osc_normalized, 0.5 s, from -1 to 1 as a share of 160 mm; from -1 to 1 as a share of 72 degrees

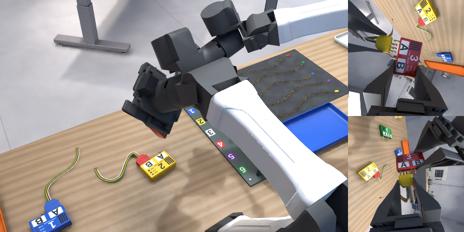R 345 212 220, 15 90 -40, 2 40 92, 34. L 325 287 231, 75 14 -65, -47 80 -38, 50. Camera -134 586 757, 57 -43 -70, -61 -79 -1

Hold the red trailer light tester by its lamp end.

[0.010, 0.003, 0.006, 0.002, -0.005, -0.006, 0.35, 0.004, -0.026, 0.007, 0.002, -0.006, -0.008, -0.06]
